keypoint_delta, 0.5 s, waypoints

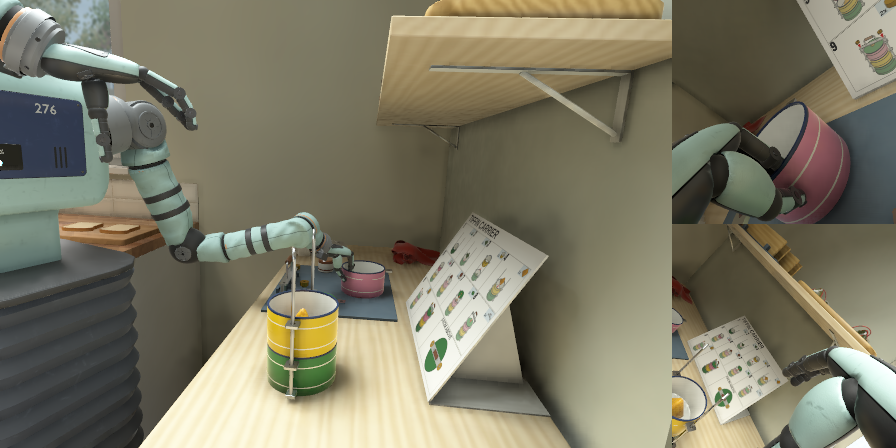R -221 -8 451, 38 91 19, 81 -42 40, 81, tips 13 -10 103, 20 89 104, 5 90 105. L 44 338 994, 22 96 16, -78 27 -56, 0, tips 13 -32 105, 21 -44 106, 6 -44 106. Base. Camera 1259, 1 19 98, 100 -4 0

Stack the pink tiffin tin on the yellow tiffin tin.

R500500500t500500500i500500500m500500500 L500466500t502485494i498506497m499508497 B500500500
